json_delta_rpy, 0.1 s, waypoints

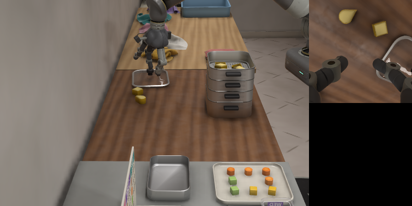R 672 -218 135, 7 -10 -99, 32 -94 12, 43, tips 0 -34 176, 30 116 165, 0 32 178, -30 123 159. Base. Camera 972 1703 788, -14 -91 -39, -99 16 -2

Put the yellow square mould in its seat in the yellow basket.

{"arm": {"position": {"x": 49.5, "y": -33.1, "z": -46.8}, "rotation": {"roll": -0.3, "pitch": 1.4, "yaw": 13.2}, "thumb": {"thumb_x": 0.0, "thumb_y": -0.1, "thumb_z": -0.1}, "index": {"index_x": 0.0, "index_y": 5.6, "index_z": -4.7}, "middle": {"middle_x": 0.0, "middle_y": 0.3, "middle_z": -0.1}, "ring": {"ring_x": 0.0, "ring_y": 2.5, "ring_z": -2.4}}}
